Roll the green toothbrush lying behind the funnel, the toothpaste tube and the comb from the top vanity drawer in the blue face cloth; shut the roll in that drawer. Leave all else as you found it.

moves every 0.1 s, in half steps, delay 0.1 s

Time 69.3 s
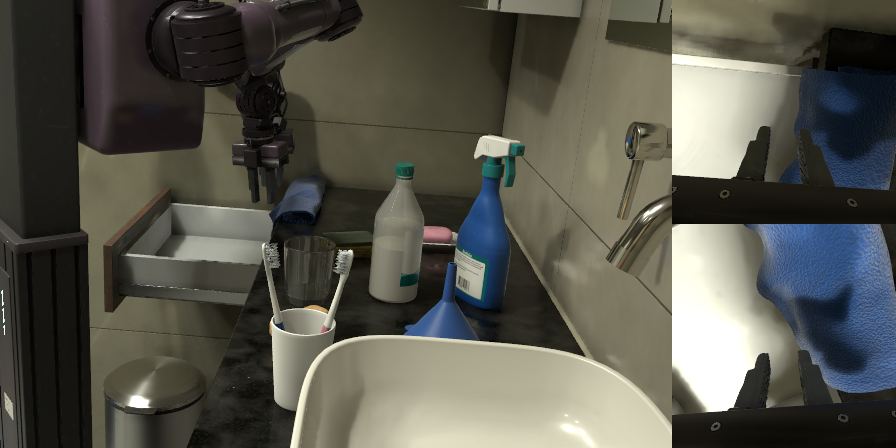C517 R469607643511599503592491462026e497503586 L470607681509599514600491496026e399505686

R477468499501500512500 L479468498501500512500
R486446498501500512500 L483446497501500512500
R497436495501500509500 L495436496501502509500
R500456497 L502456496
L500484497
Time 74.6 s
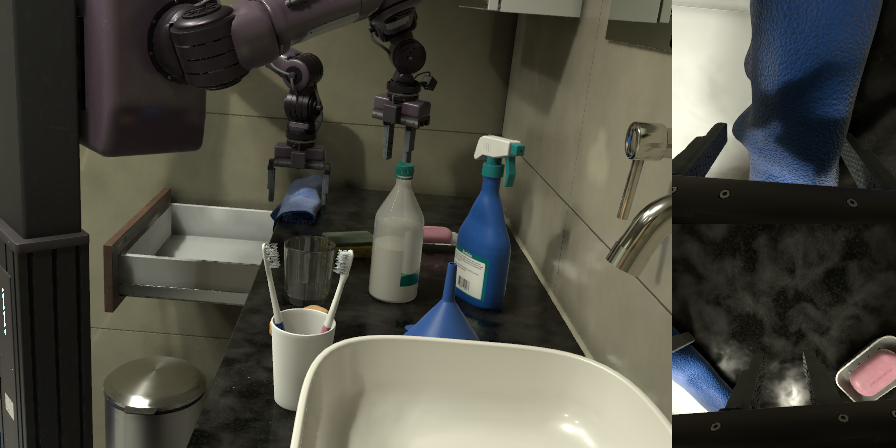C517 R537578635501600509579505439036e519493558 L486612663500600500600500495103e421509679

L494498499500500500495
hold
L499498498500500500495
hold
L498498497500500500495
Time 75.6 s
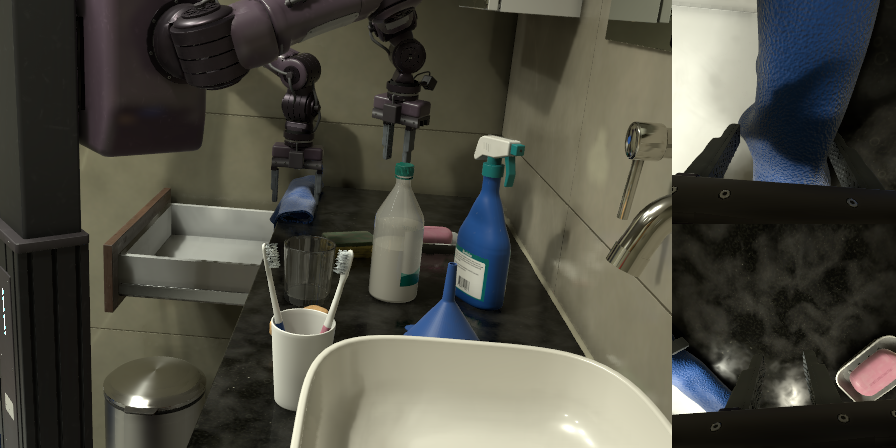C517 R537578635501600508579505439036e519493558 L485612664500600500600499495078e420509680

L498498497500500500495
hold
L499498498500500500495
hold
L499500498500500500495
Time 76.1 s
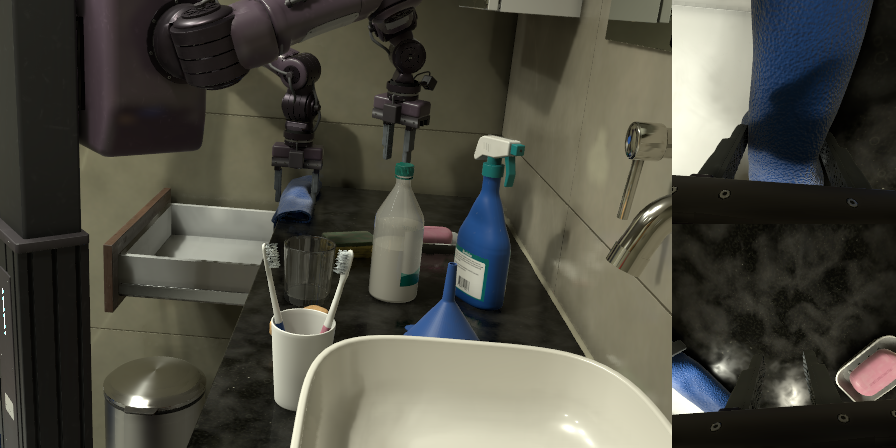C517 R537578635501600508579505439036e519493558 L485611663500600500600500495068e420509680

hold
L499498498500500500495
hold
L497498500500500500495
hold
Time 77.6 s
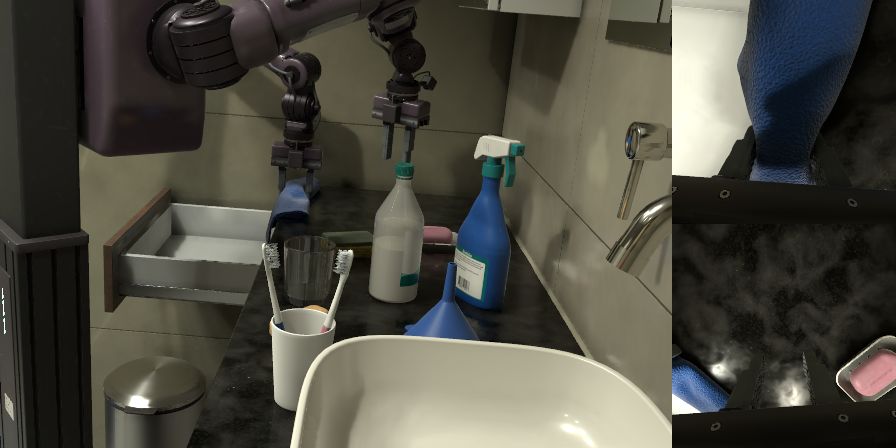C517 R537578635501600508579505439036e519493558 L484611664500600500600500495047e420509680

hold
hold
L503486498
L502470496
L484462487500500493500
L461462479500500486500
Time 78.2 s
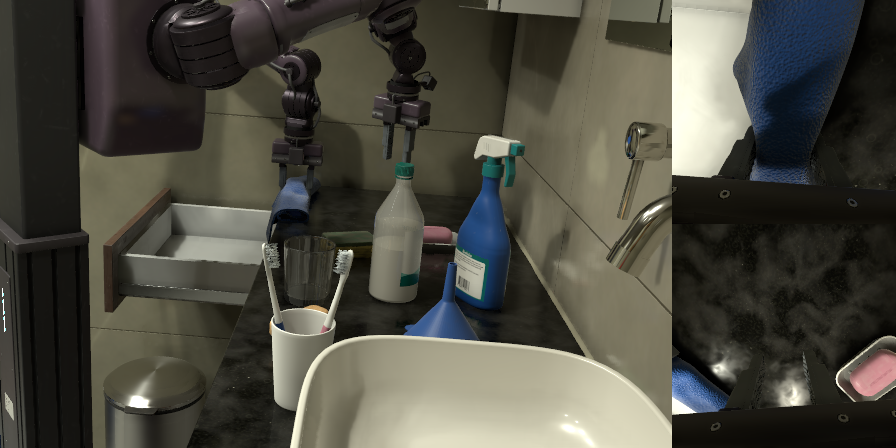C517 R537578635500600508579505439036e519493558 L485609663500600500600500495046e419508680

L441472476499500481500
L437486474499500478500
L443506474498500477500e412514521
L450522474497500475495e413524515
L454530476499500474500e415530509
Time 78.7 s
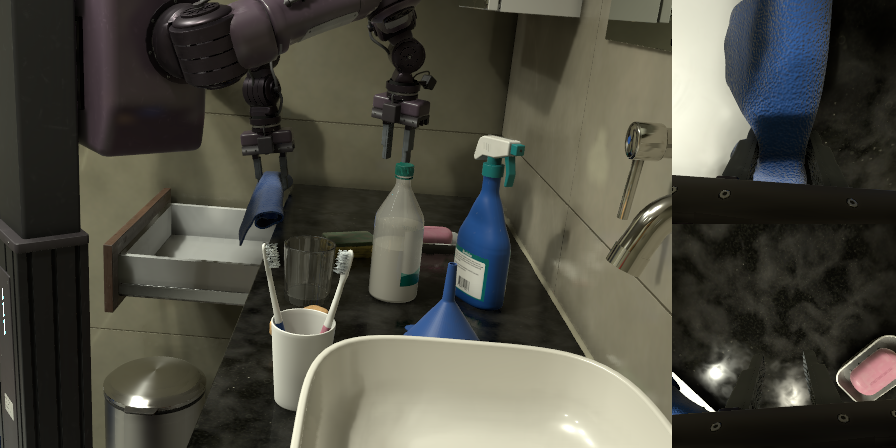C517 R537577635501600508579505439036e519492558 L471604657519598499598481496042e397507687

L459534477499500474500
L474534484499500474500
L489528491498500480495
hold
L500502497500502497495
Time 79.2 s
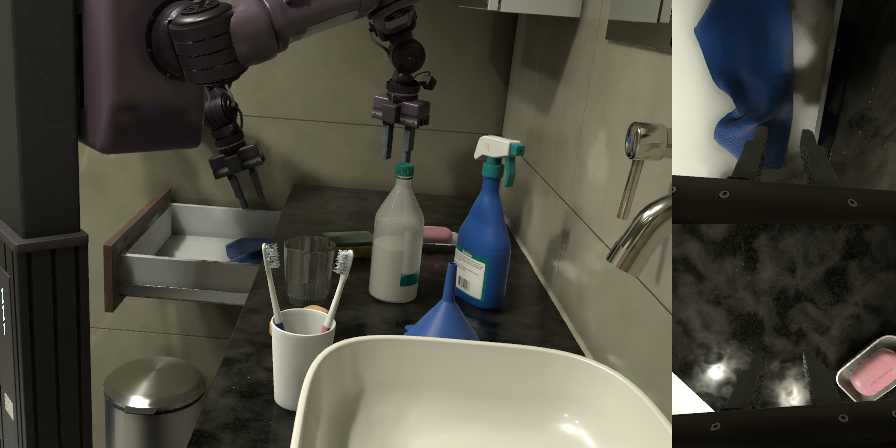C517 R537578635501600508579505439036e519492558 L463612653540591498591460496032e375516688

hold
L499498498500500500495
hold
L498498497500500500495
hold
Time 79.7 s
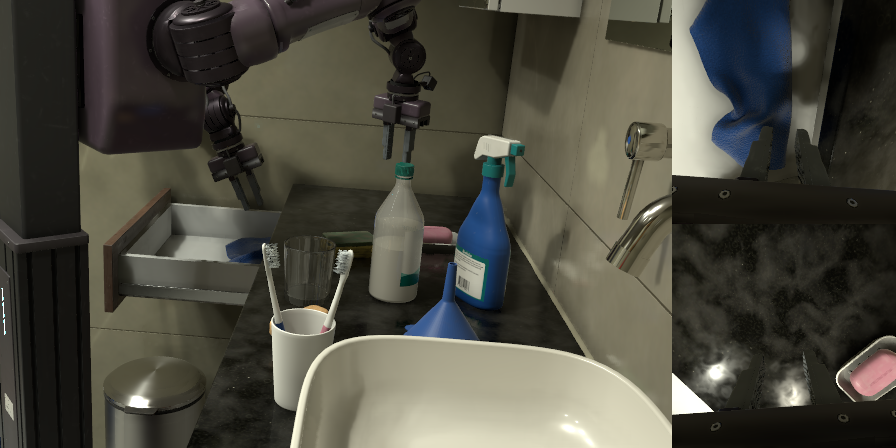C517 R537578635501600508579505439036e519492558 L463613653542591497591458496022e374516687

L500500497500500500495
hold
L500498497500500500497
hold
L499498498502500499497
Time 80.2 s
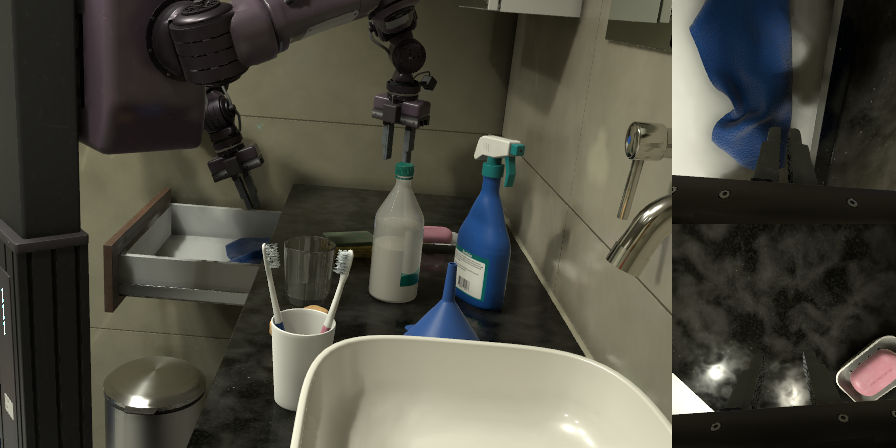C517 R537578635501600508579505439036e519492558 L463613653541591497591458496007e374516687

hold
L500504497
L507518500499500491500
L513534501499500481500
L513544505500500476500e474542491
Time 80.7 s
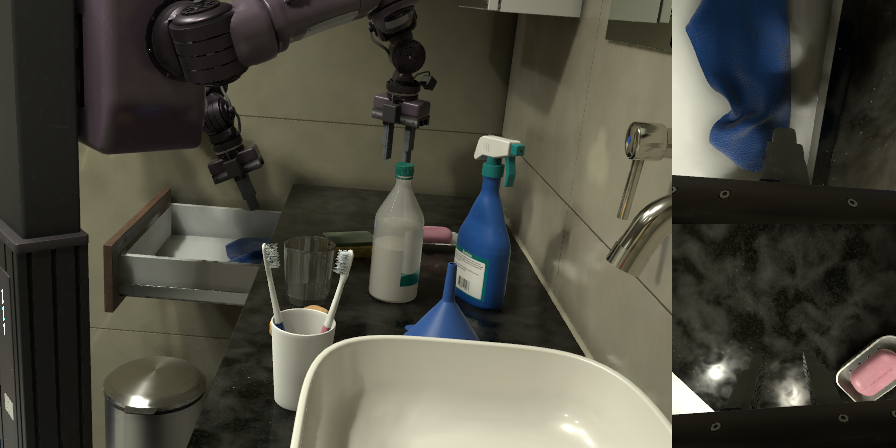C517 R537578635501600508579505439036e519492558 L464615653544590497590456496000e374517687

L516548506500498473500e478544493
L525546507500498473500e494544495
L536538506500500473500e509544496
L551532506499500471500
L558532503499500474500
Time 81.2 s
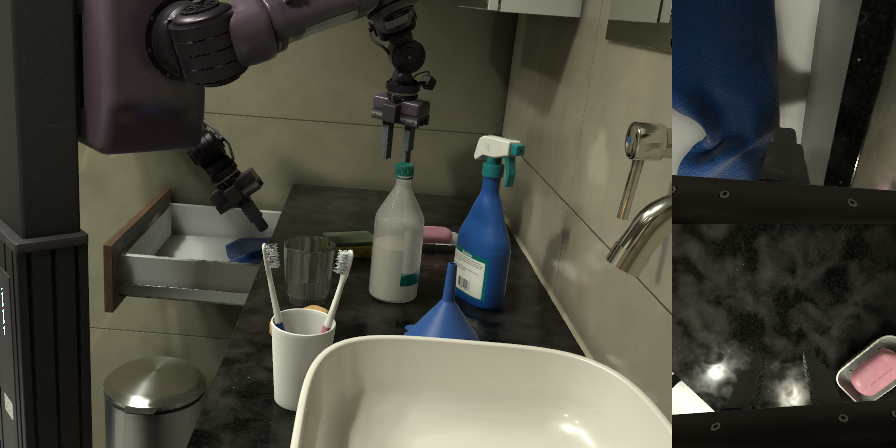C517 R537578635501600508579505439036e519492558 L470627655564577497577436496000e370529686

L559536500501500480500
L550540499501500487500
L529540499500500497500
L508534497501498504500
L493522497501498509500
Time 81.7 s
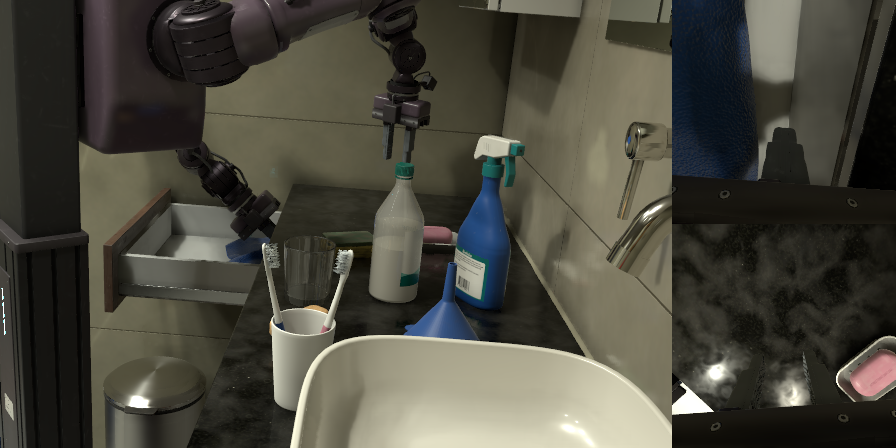C517 R537578635501600508579505439036e519492558 L484638656574567497567426497000e382539685

L489512498501500512500
L486508498500500514500
L484510499500500514500
L484508499502500516500
L486508500502500516500
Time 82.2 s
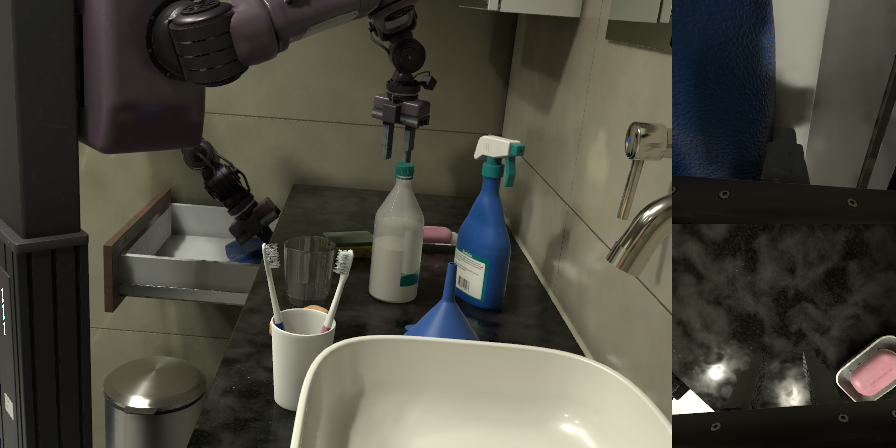C517 R537578635501600508579505439036e519492558 L481642656566575497575434497000e384539685

L487506499502500516500
L484506499502500516500e520490503
L483508497500500517500
L484508499500500517500
L483508500500500517500
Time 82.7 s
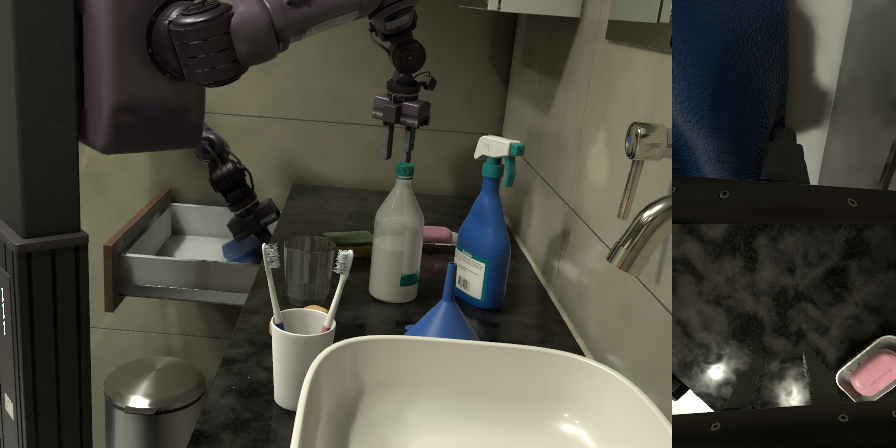C517 R537578635501600508579505439036e519492558 L477644656555584498584445497000e387536686

L482510498503500518500
L480510499503502518500
L479512498501502519500
L477512499499500520500
L477512499501500519500
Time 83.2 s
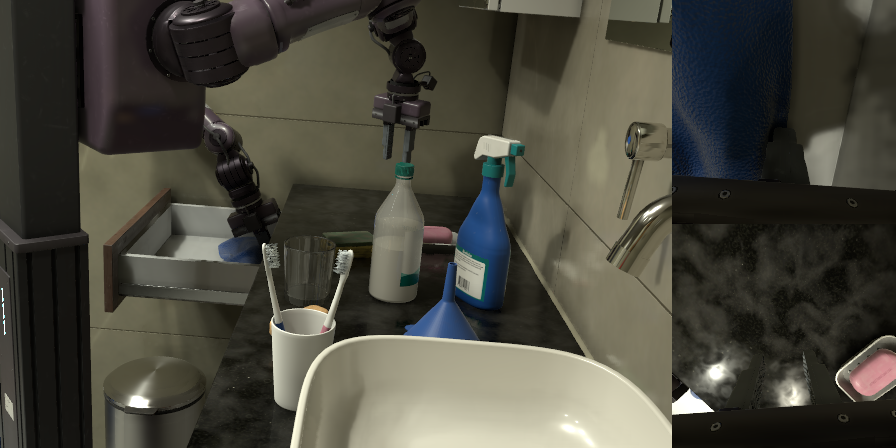C517 R537578635501600509579505439036e519492558 L474644656542591499590458496000e391535686

L474512499501500519500
L473512500501500519500
L474512499500500517500
L477508499500500517500
L482490498
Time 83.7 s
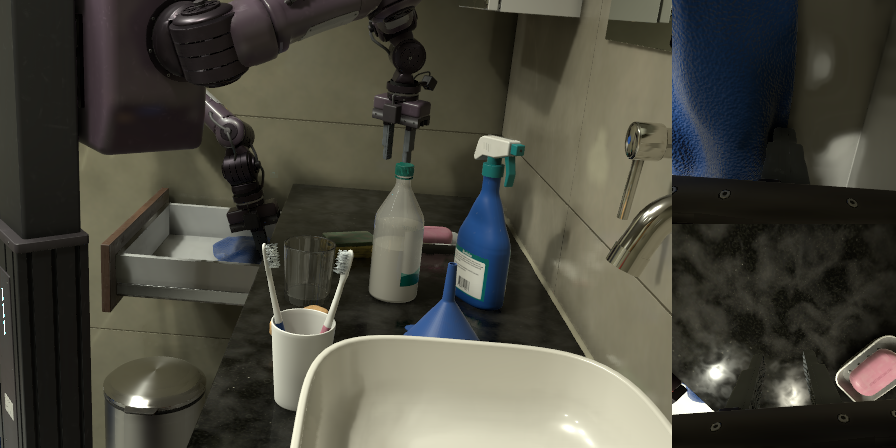C517 R537578635501600509579505439036e519492558 L470645656529596499596471496000e395534686

L489468498500500507500
L489442498501500509500
L482432498502500513540e506462505
L469448498501500519540e514468502
L460468496500500524540e522480499
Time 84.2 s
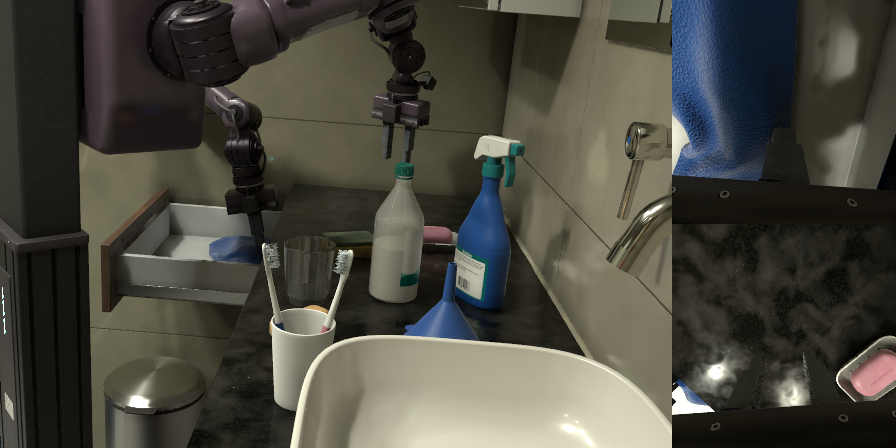C517 R537578636501600508579505439036e519492558 L466634657519598500598481496000e396528687

L458482496501500526540e528488498
L463490497501500522540
L478496496499500513540
L492498499501500504540
L499498498501500502540
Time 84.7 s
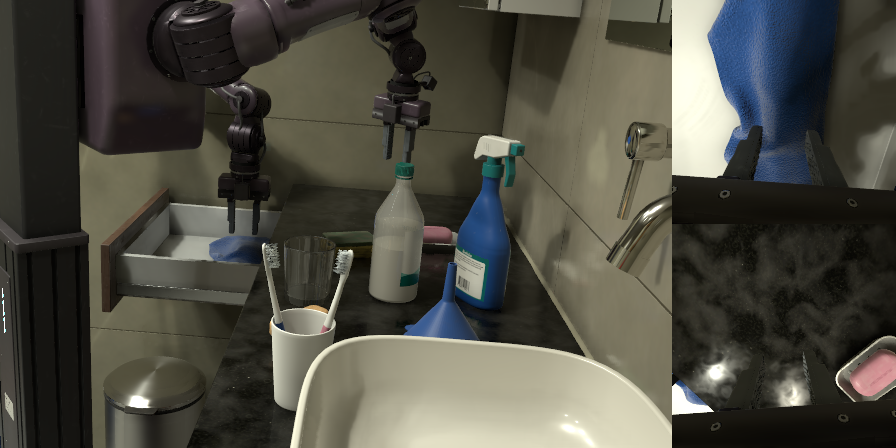C517 R537578635501600508579505439036e519492558 L457629656501600500600499496048e399524687

L499498498500500500532
hold
hold
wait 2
L500500497
L501500494
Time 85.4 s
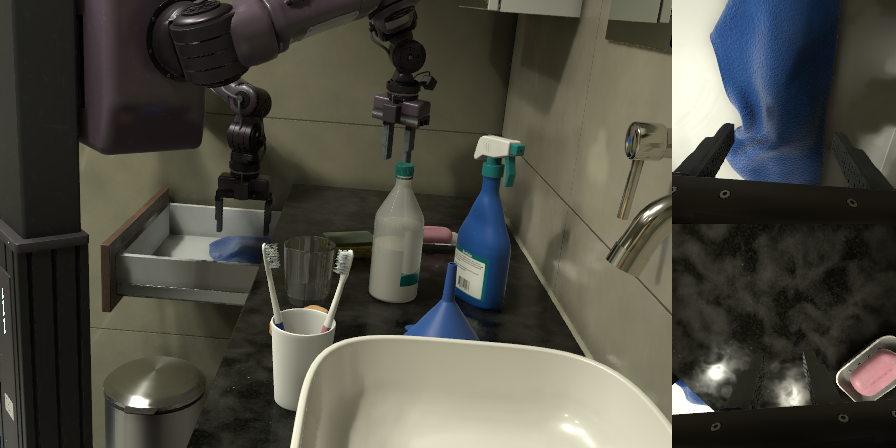C517 R537578635501600508579505439036e519492558 L457629656500600500600500496095e399524687

hold
hold
L502504499
L510524500501502502500
L517546503501502504500
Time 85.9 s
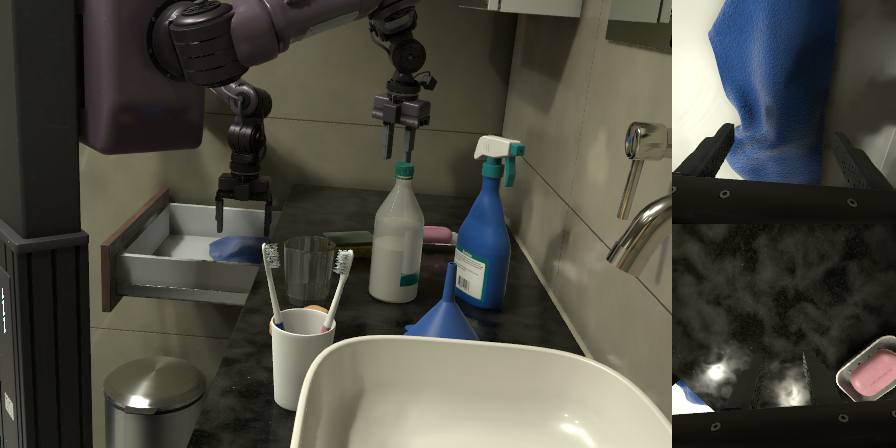C517 R537578635501600508579505439036e519492558 L457630656500600500600500496095e400524687

L514560502501500504500
L506562498501500504500
L500548497
L499530498
L499512498
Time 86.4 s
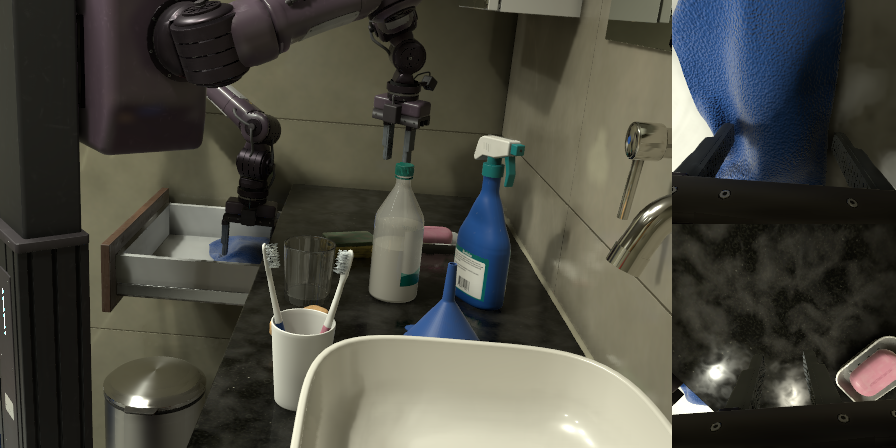C517 R537578635501600508579505439036e519492558 L460645657496600500600504495095e408532684

L499502498
hold
L499498498500500500494
hold
hold
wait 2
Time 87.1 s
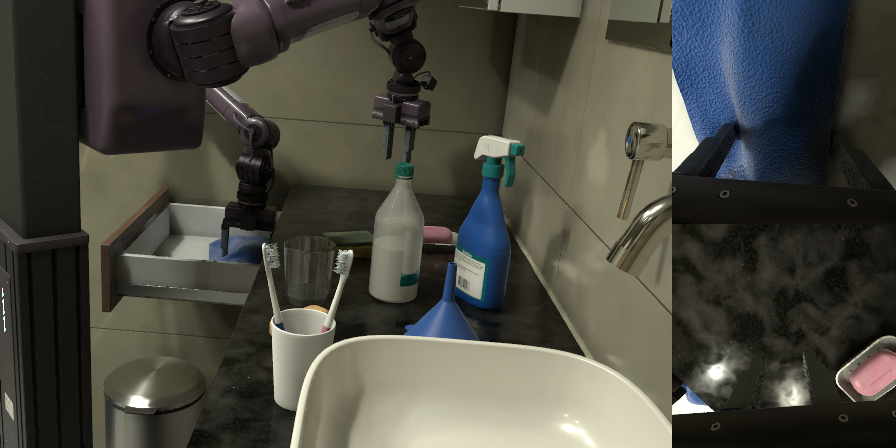C517 R537578635501600508579505439036e519492558 L460646657496600500600504495095e408533683

L499498498500500500494
hold
L499498498500500500494
hold
L499500498500500500494
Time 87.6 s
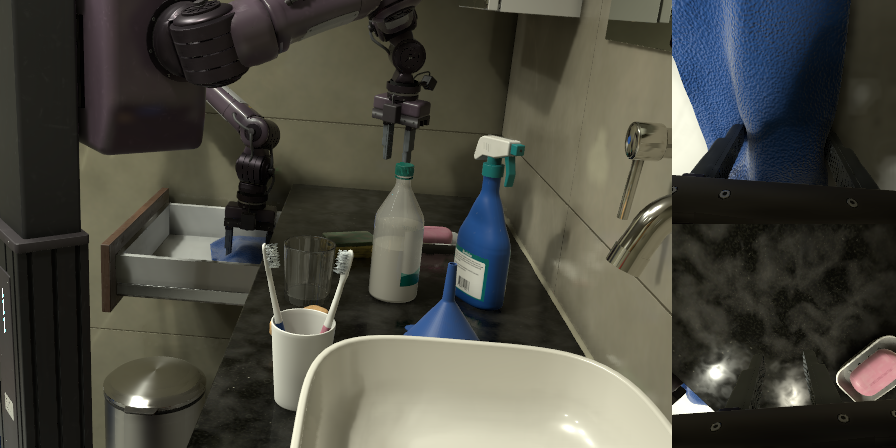C517 R537578635501600508579505439036e519492558 L460646657496600500600504495076e408533683

hold
L499498498500500500494
hold
L499498498502500499494
hold
